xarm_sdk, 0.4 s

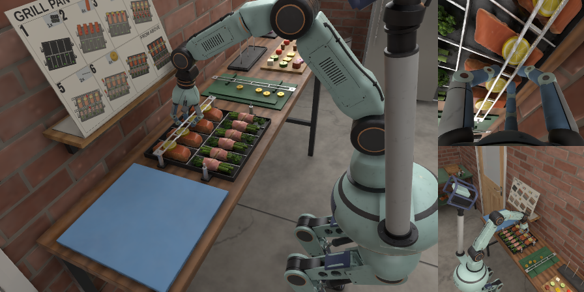R 564 -18 61, 19 -1 -98, 97 -12 19, 31, tips 0 -29 145, 18 10 149, -18 11 149. Base. Camera 48 810 692, 34 -71 -62, -93 -36 -10
arm.set_servo_cartesian([564.3, -17.6, 60.6, 169.0, -0.4, 83.2])
arm.set_gripper_position(188)
arm.move_thumb(0.0, -29.1, 145.3)
arm.move_index(18.0, 10.3, 148.7)
arm.move_middle(-18.1, 11.0, 148.7)
base.move(0.0, 0.0, 0.0)

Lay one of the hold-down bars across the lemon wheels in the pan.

arm.set_servo_cartesian([563.3, -17.3, 58.6, 169.0, -0.4, 83.2])
arm.set_gripper_position(95)
arm.move_thumb(0.0, -22.3, 142.9)
arm.move_index(18.2, 6.4, 148.2)
arm.move_middle(-18.4, 6.9, 148.2)
base.move(0.1, 0.1, 0.0)
